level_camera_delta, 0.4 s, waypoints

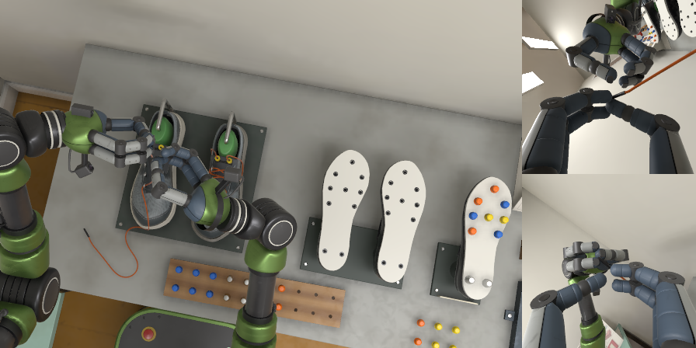R -187 943 155, -74 -17 65, 32 76 56, 5, tips 0 -12 130, 12 10 131, -12 10 131. L -183 914 171, 98 2 -19, 11 76 64, 0, tips 0 5 129, 12 -5 131, -12 -4 130. Base. Camera 1452, -1 99 13, 100 1 0

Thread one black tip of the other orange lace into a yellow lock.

R485498513507493511499t500500500i500500500m500500500 L500500501t500499499i500502498m500502499 B500500500
